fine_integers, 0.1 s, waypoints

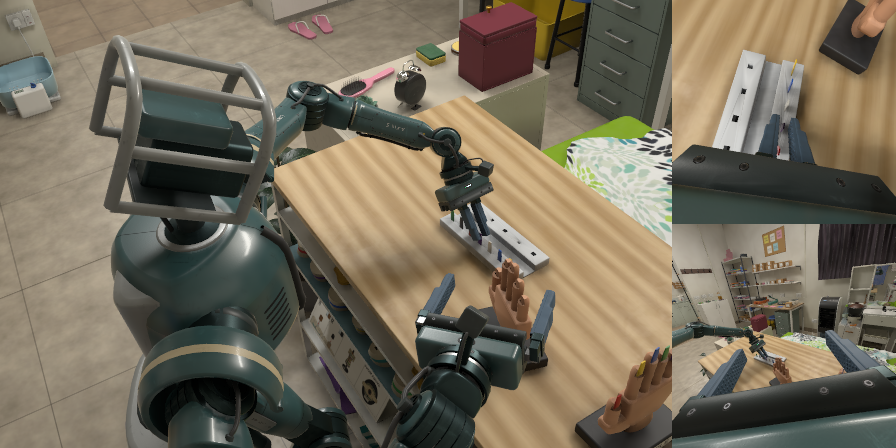R 411 -196 1241, 50 86 -7, 86 -49 13, 110. L 527 345 832, 27 -53 -80, -89 -45 0, 14. Base. Camera 242 -760 1878, -1 75 -66, 99 -7 -10
41130,-19562,124103,-16144,-10740,-16219,11000,52712,34503,83168,23056,-14248,7624,1408,0,0,0

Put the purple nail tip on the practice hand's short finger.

41100,-19541,124080,-16143,-10740,-16219,11000,52726,34455,83265,22985,-14340,7600,8,-31,-43,2
